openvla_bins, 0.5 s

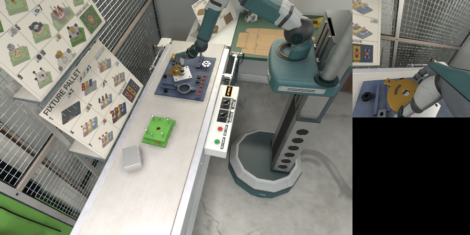R 7 -299 1439, -24 77 60, -58 -61 54, 56, tips 15 -3 126, 14 91 126, 7 44 63. Base. Camera 1077, -12 -60 -79

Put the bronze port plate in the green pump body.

99 184 62 123 105 97 108 128 128 128 128 128 128 128 128 128 128 128 128
